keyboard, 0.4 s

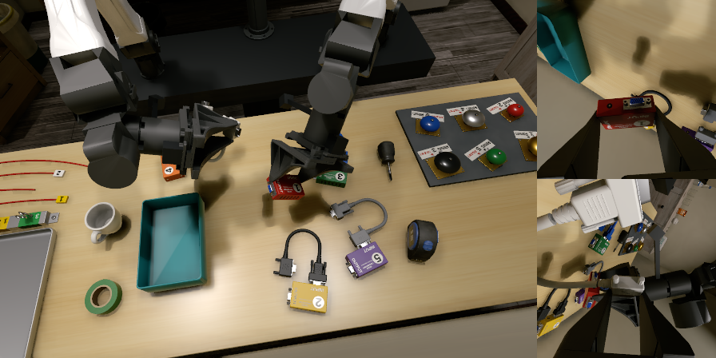R -94 429 337, 91 39 12, 33 -87 38, 33. L 7 502 280, -35 70 -62, 77 59 24, 64. Camera 609, -5 87 48, 100 6 0

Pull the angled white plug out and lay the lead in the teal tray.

R> a54 f18 s35 k27 q23 j10 x10 L> a45 f14 w42 e17 l27 x10
